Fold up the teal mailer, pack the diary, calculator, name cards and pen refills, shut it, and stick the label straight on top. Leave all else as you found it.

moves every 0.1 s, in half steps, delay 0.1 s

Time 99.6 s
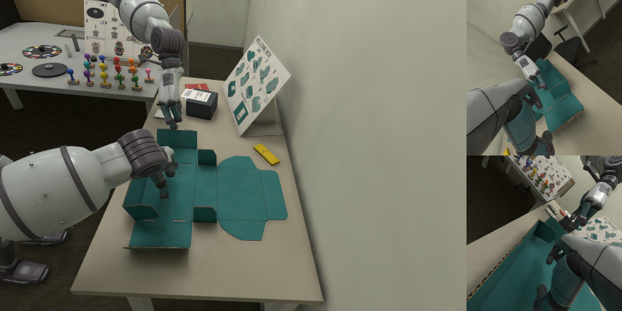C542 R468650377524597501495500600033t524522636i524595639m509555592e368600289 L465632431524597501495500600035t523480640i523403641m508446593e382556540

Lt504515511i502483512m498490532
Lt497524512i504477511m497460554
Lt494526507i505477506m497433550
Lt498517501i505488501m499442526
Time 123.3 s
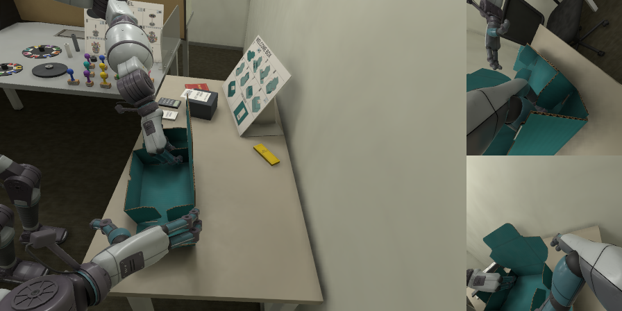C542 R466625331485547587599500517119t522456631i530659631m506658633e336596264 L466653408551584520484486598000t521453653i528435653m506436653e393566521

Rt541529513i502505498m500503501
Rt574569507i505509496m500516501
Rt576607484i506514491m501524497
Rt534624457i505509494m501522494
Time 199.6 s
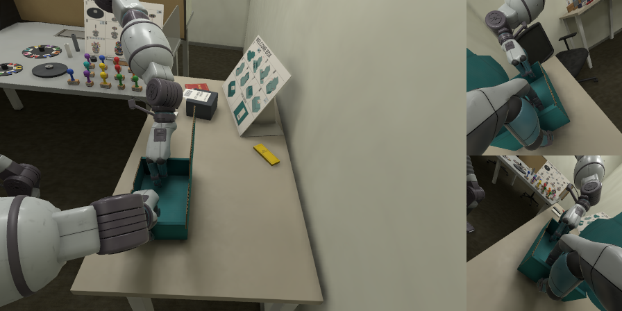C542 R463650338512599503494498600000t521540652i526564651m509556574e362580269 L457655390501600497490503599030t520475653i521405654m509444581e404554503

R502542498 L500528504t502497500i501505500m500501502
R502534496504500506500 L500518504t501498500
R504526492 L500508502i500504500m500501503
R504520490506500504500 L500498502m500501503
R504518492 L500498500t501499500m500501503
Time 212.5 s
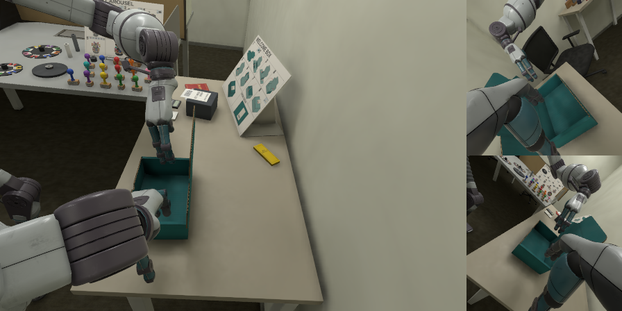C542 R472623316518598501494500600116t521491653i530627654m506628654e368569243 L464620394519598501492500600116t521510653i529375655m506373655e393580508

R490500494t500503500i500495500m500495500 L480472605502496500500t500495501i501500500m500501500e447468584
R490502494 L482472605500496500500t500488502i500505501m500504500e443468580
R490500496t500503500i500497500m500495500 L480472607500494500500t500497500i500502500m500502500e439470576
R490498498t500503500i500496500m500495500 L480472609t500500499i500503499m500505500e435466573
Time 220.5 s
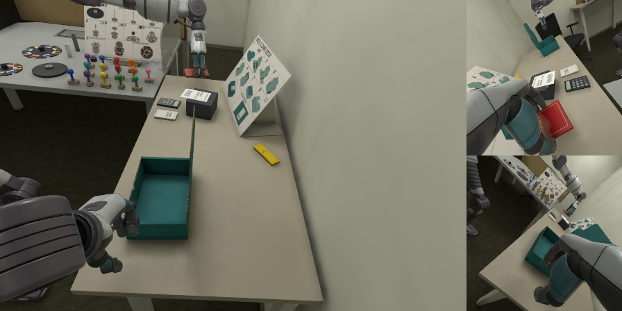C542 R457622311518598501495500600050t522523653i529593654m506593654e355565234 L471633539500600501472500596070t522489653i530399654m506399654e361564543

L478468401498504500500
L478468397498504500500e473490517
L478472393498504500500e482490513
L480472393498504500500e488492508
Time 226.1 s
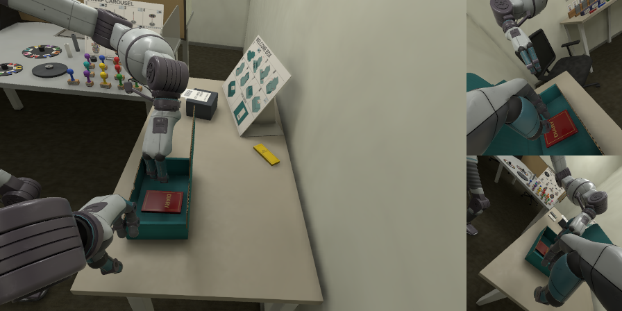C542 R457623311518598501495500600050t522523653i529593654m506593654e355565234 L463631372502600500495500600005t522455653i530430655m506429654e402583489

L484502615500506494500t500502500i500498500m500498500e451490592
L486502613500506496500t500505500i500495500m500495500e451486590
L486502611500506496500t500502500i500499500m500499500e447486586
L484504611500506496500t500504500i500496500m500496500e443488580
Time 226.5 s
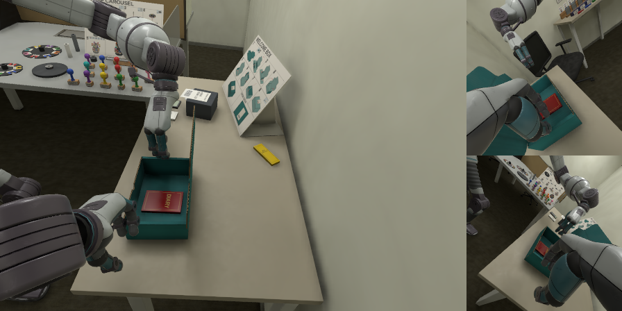C542 R457622311518598501495500600050t522523653i529593654m506593654e355565234 L459631396507600499499501600013t521458653i530425655m506425654e392581508

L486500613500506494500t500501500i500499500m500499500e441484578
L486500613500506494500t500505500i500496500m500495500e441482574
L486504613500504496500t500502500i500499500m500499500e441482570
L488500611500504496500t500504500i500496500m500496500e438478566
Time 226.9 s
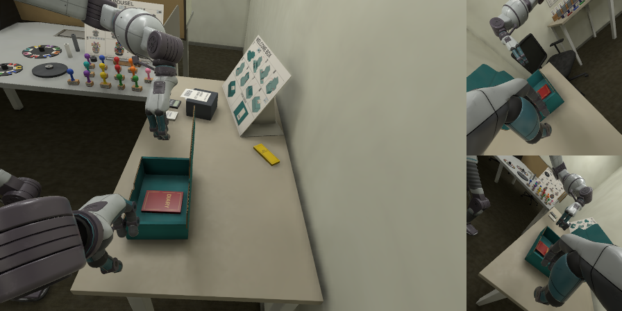C542 R457623311518598501495500600050t522523653i529593654m506593654e355565234 L456631418512599498503501600019t521462653i530422655m506422654e379579524

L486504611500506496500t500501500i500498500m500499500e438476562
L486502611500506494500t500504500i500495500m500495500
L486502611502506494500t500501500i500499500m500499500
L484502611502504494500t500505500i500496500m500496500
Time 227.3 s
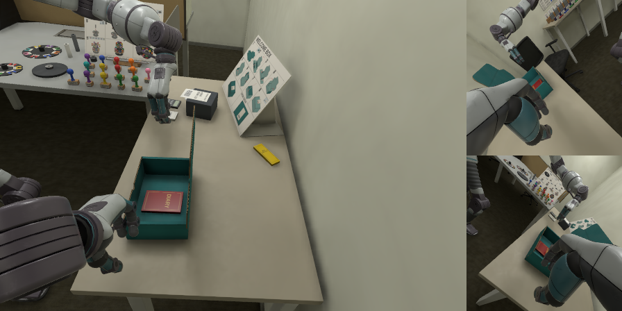C542 R457622311518598501495500600050t522523653i529593654m506593654e355565234 L453631441516599497507502600026t521465653i530418655m506418654e366574537

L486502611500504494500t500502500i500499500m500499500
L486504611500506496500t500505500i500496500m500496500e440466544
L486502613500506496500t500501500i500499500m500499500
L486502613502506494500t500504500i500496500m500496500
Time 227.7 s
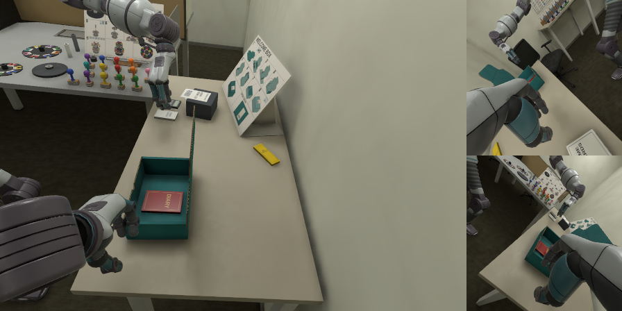C542 R457622311518598501495500600050t522523653i529593654m506593654e355565234 L450632463520598497511501599033t521469653i530415655m506415654e352568547

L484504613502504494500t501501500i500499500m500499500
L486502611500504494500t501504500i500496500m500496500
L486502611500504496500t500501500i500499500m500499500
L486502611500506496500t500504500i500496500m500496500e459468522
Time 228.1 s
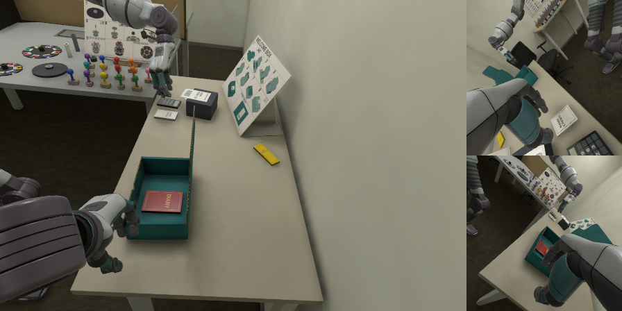C542 R457622311518598501495500600050t522523653i529593654m506593654e355565234 L446632486525597496514501599039t522472653i530412655m506412654e340562553

L488502599502506496500t500507500i500493500m500493500e463466519
L492500558502502496500t500510500i500490500m500490500
L497502518t500511500i500489500m500489500
Lt500510500i500490500m500490500
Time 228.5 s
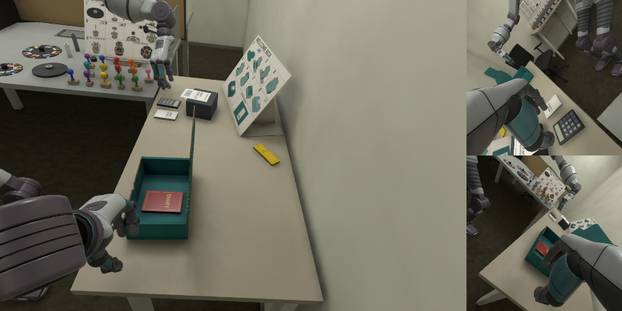C542 R457622311518598501495500600050t522523653i529593654m506593654e355565234 L444632502528596495517500599056t521480653i530404655m506404655e333556557

Lt500507500
hold
hold
L502524500503500514500
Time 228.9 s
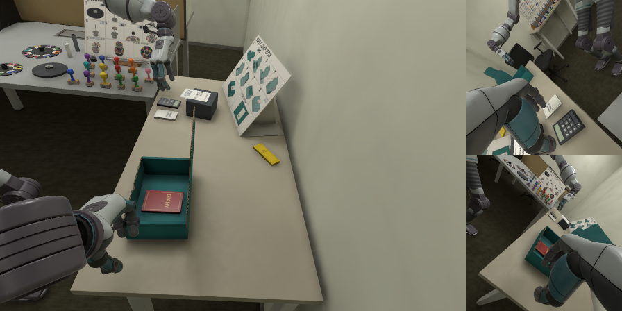C542 R457622311518598501495500600050t522523653i529593654m506593654e355565234 L444632502527596496517500599072t521488653i530396655m506396655e333556557

L504556500505500530500
L508578498506500540500
L508580498507498538500i500501500
L504570498507498526500
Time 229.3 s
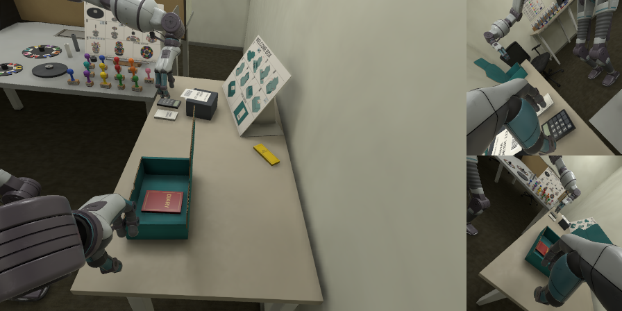C542 R457623311518598501495500600050t522523653i529593654m506593654e355565234 L444643502508600498517501599072t521488653i530396655m506396655e342563553

L498558498t500498500i500500499m500501500
L498542500t500496500i500503500m500504500
L498532500t500497500i500501500m500501500
L500520500t501500500
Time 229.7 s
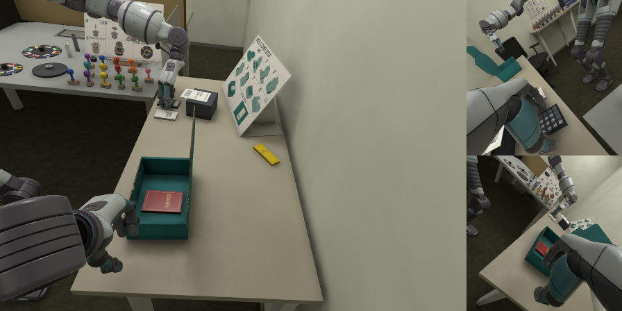C542 R457622311518598501495500600050t522523653i529593654m506593654e355565234 L444654502500600500516500599068t521486653i530398655m506398655e348570548

Lt500497500i500503500m500503500
Lt500496500i500505500m500505500
hold
Lt500495500i500505500m500505500
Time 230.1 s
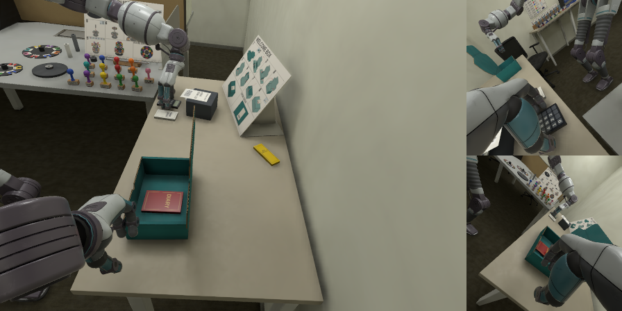C542 R457622311518598501495500600050t522523653i529593654m506593654e355565234 L444655502500600500516500599065t521485653i530399655m506401654e348571547

Lm500505500
Lt500495500m500505500
Lm500505500
Lt500495500i499505500m500505500
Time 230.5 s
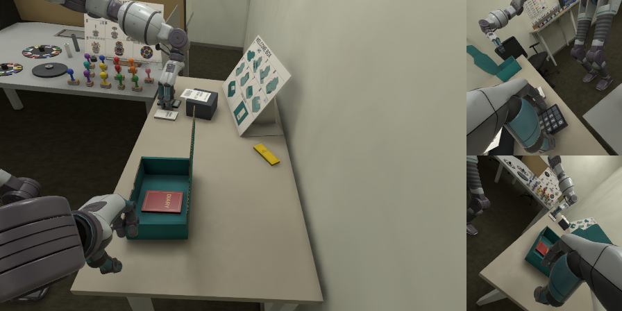C542 R457622311518598501495500600050t522523653i529593654m506593654e355565234 L444655502500600500516500599060t521484653i530399655m506407654e349571547

Lt500499500m500499500
Lm500499500
Li500505500
hold
hold
Lt500499500i500505500
hold
Li500505500
hold
Li500506500
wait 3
Li500506500
hold
hold
Li500507499
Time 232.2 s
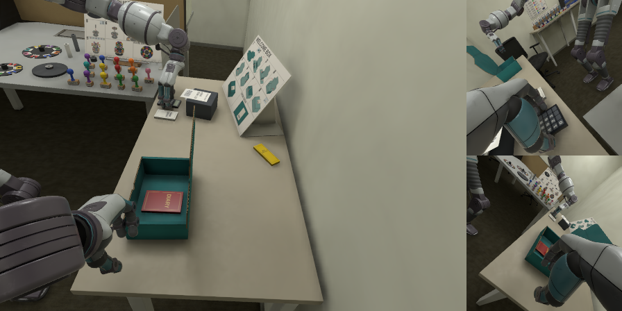C542 R457622311518598501495500600050t522523653i529593654m506593654e355565234 L444655502500600499516501599059t521484653i530403655m506407655e349571547

hold
Li500507500
Lt500497500i500501500m500501500
Lt500492499i500504499m500502499
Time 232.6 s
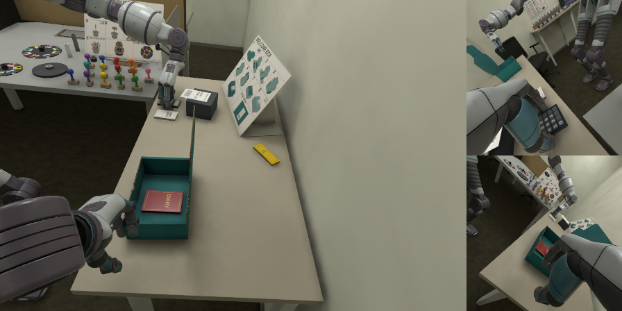C542 R457622311518598501495500600050t522523653i529593654m506593654e355565234 L444655502500600500516500599056t521484653i530407655m506407655e349571547

Lt501486499i500508499m500504499
Lt501484498i500510498m500505499
hold
Lt501485498i500511498m500506499
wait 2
L500478502e498482508
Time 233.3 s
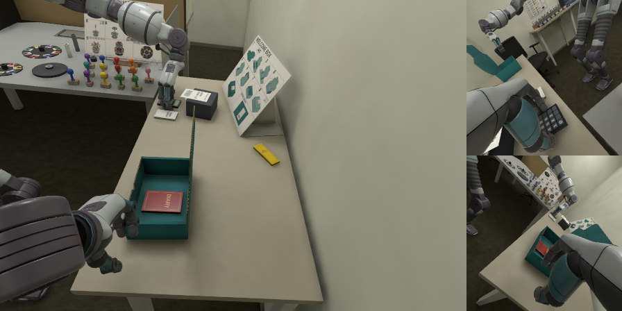C542 R457622311518598501495500600050t522523653i529593654m506593654e355565234 L444655502500600500516500599053t522481653i530408654m506408654e349571547

L500446502e495470514
L502418500e491464516
L500416496500498500500e494470512
L502424488e494472510
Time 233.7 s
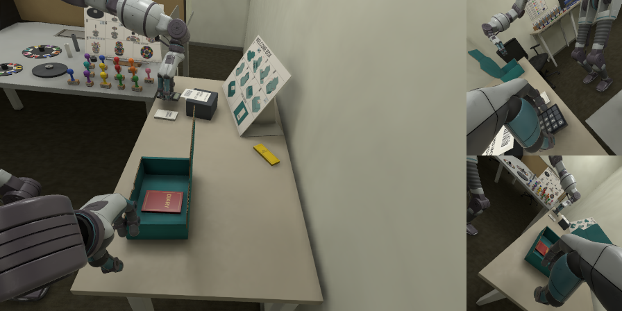C542 R457622311518598501495500600050t522523653i529593654m506593654e355565234 L444644502500600500516500599053t522481653i530408654m506409654e347566550

L503438474
L506460444498498502500
L509480416498496502500
L512492397500494500500
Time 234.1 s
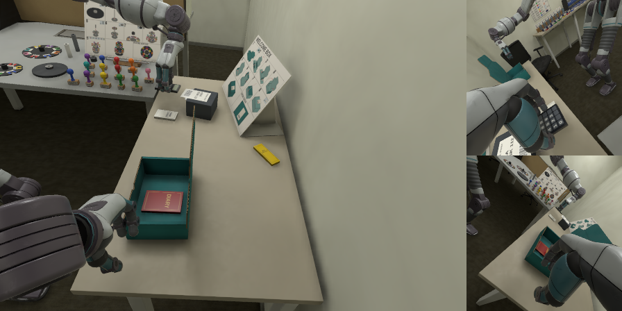C542 R457622311518598501495500600050t522523653i529593654m506593654e355565234 L445633494500600500514500599053t522481653i530408654m506409654e348563551

L512494393500494500500
L512496389498494500500e537516477
L512498389498494498500
L510498390
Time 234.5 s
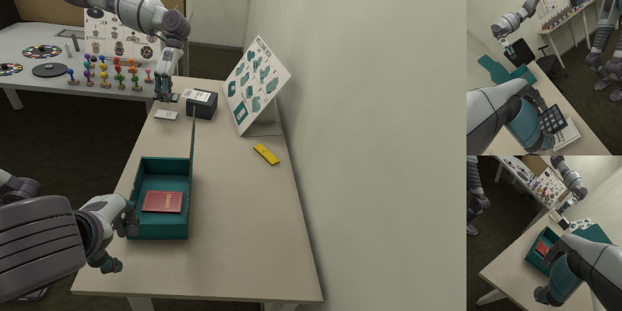C542 R457622311518598501495500600050t522523653i529593654m506593654e355565234 L448632472499600500510500600053t522481653i530408654m506409654e355567546

L510496392500496500500
L510496392500494500500
L512498389498494500500e547518460
L510498390498494500500
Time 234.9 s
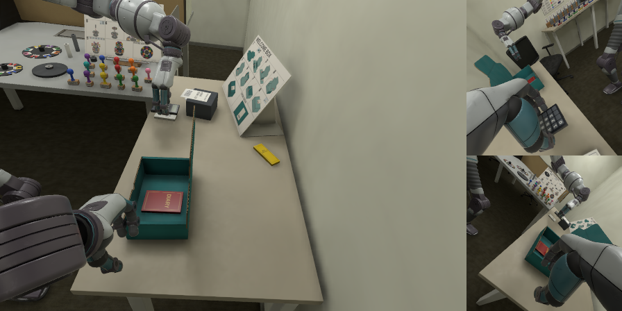C542 R457622311518598501495500600050t522523653i529593654m506593654e355565234 L450631450499600501506499600053t522481653i530408654m506409654e364571539

L512496391498494498500
L510498390
L512498389498496498500e552518446
L512496389500494500500
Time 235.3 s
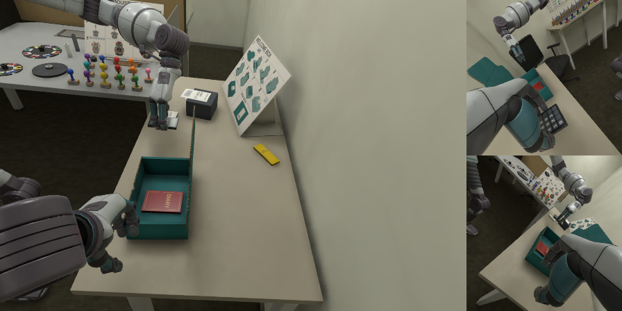C542 R457622311518598501495500600050t522523653i529593654m506593654e355565234 L453631427499600500503500600053t522481653i530408654m506409654e374576530

L510496392500494500500
L510496390500494498500
L512496391498494498500
L514496391498496498500e549510430
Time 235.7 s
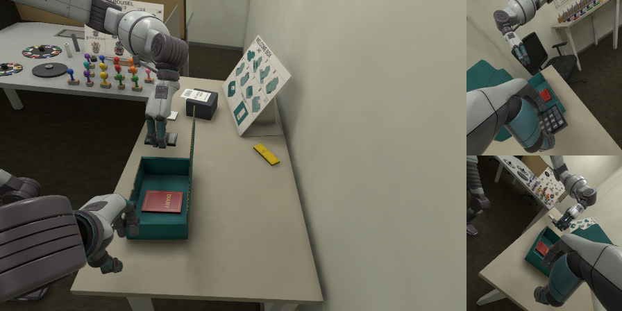C542 R457622311518598501495500600050t522523653i529593654m506593654e355565234 L456630405499600501498499600053t522481653i530408654m506409654e385579517

L514500391500496498500e549506426
L516500391e549506420
L518502391e545510416
L520504391498498500500e541508414
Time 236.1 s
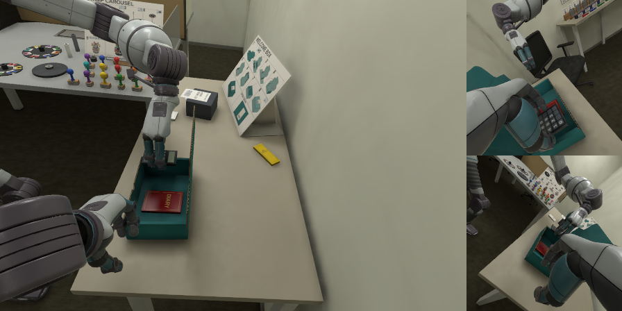C542 R457622311518598501495500600050t522523653i529593654m506593654e355565234 L460630383500600501496499600053t522481653i530408654m506409654e396581502

L518502399498496500500
L512500436
hold
hold
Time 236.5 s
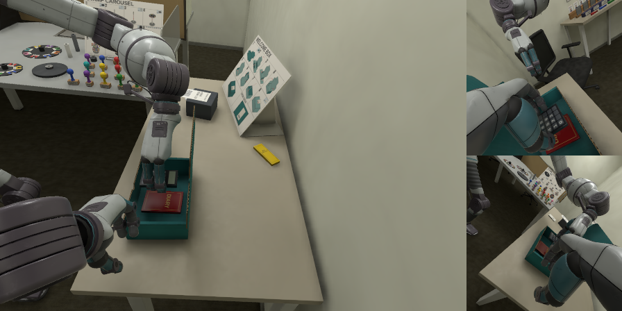C542 R457623311518598501495500600050t522523653i529593654m506593654e355565234 L463630366499600500494500600053t522481653i530408654m506409654e404582486

hold
hold
hold
L506528500
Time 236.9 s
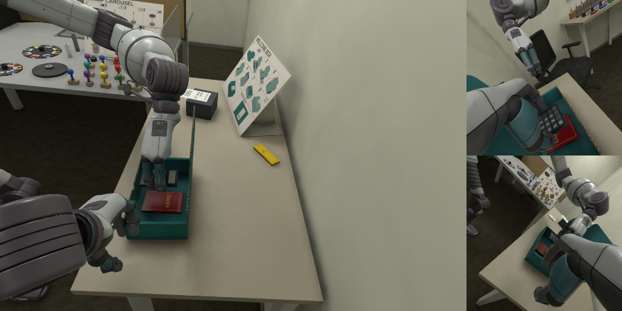C542 R457622311518598501495500600050t522523653i529593654m506593654e355565234 L463630366499600500494500600053t522481653i530408654m506409654e404582486

L508554500
L506570502
L504562500500500498500
L500560500
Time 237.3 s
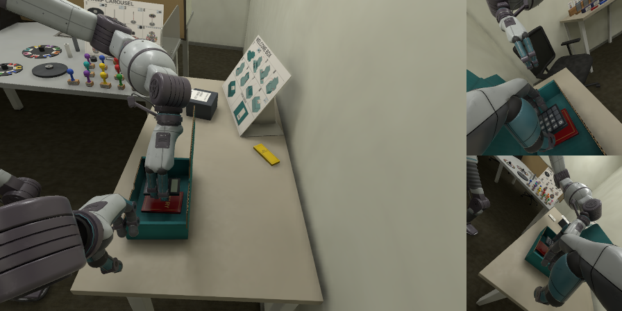C542 R457622311518598501495500600050t522523653i529593654m506593654e355565234 L464641367499600500494500600053t522481653i530408654m506409654e402586484

L498552500e492518494
L500542502e496512496
L502528500t500489499i499507499m500504499
L500516500t500496500i500502500m500501500
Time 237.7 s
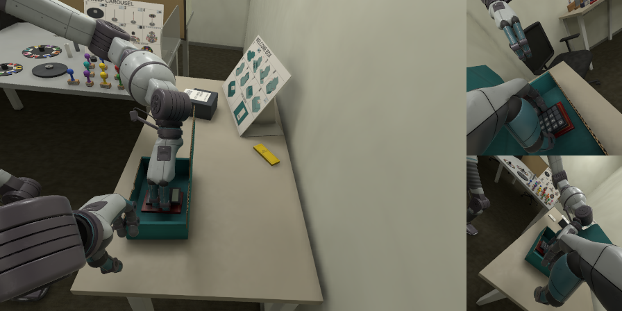C542 R457622311518598501495500600050t522523653i529593654m506593654e355565234 L464650366500600500494500600053t522481653i530408654m506409654e400590483

Lt500501500i500499500m500499500
hold
L498502500t500501500i500499500m500499500
Li500499500m500499500
Lt500503500i500497500m500497500
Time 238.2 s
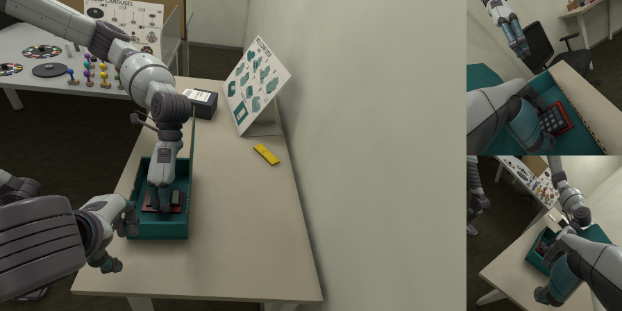C542 R457622311518598501495500600050t522523653i529593654m506593654e355565234 L464652366500600500494500600057t521484653i530407654m506407655e400591483

Lt500506500i500492500m500491500
Lt500508500i500489500m500488500
Lt500505500m500488500
Lt500501500m500491500
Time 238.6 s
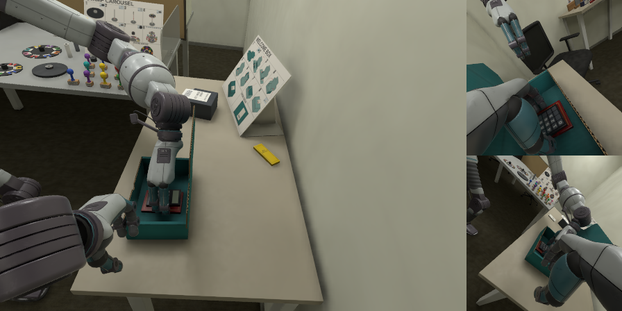C542 R457622311518598501495500600050t522523653i529593654m506593654e355565234 L464652366500600500494500600073t521490653i530397654m505397655e400591483

Lt500499500m500498500
Lm500502500
hold
hold
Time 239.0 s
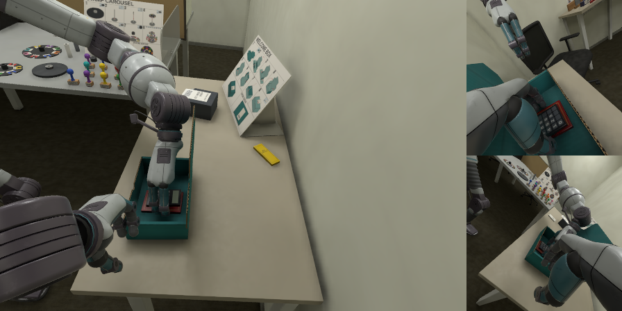C542 R457622311518598501495500600050t522523653i529593654m506593654e355565234 L464652366500600500494500600075t521490653i530395654m505393655e400591483

L500468500t500502500i500498500m500499500
L500436500
L502416500t500504500i500496500m500496500
L498424502t500501500i500498500m500499500
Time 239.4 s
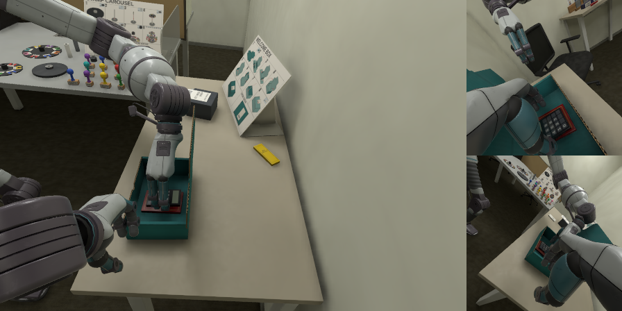C542 R457622311518598501495500600050t522523653i529593654m506593654e355565234 L464644366500600500494500600078t521491653i530393654m505393655e401589484

L497434514500502500500t500503500i500496500m500496500e509466522
L495446534500502498500
L491470566500502496500
L487490591500502494500
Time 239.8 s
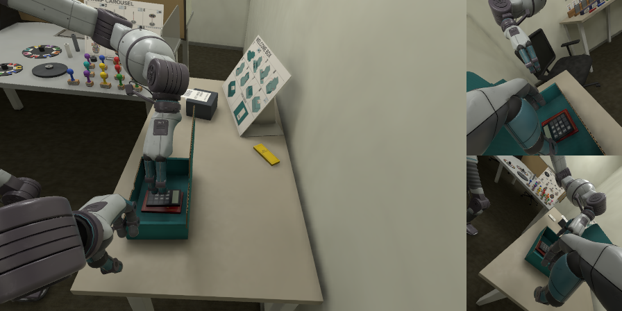C542 R457623311518598501495500600050t522523653i529593654m506593654e355565234 L463631371502600500495500600085t521494653i530389654m505389655e402583489

L486502605500502494500
L484502607500504494500
L484504607500504494500e449486586
L484502605502502494500e449482584
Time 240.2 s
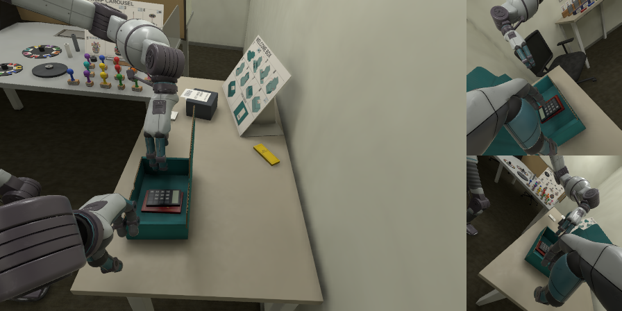C542 R457622311518598501495500600050t522523653i529593654m506593654e355565234 L460631392507600499497501600085t521494653i530389654m505389655e393582505

L484502605502502494500e445482580
L484504605500502494500e441486574
L486500607500504494500e439482572
L484504607500504494500e439480568
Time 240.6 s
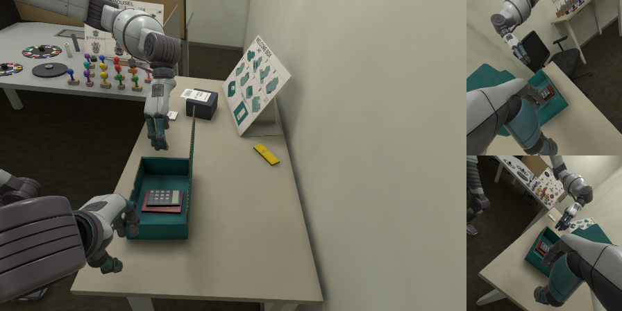C542 R457622311518598501495500600050t522523653i529593654m506593654e355565234 L457631413513599499498501600086t521494653i530389654m505389655e381579522

L484504605500504494500e436478566
L486502605502502494500e436474562
L482504605502502494500e434474559
L484502605502502494500e434472555
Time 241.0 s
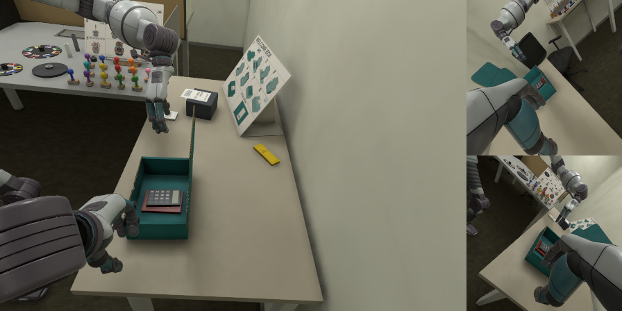C542 R457622311518598501495500600050t522523653i529593654m506593654e355565234 L453632435518598499501500600086t521494653i530389654m505389655e367574536

L484502607500502494500e434470553
L486502605500504494500e434468549
L484504607500504494500
L484502605500502492500
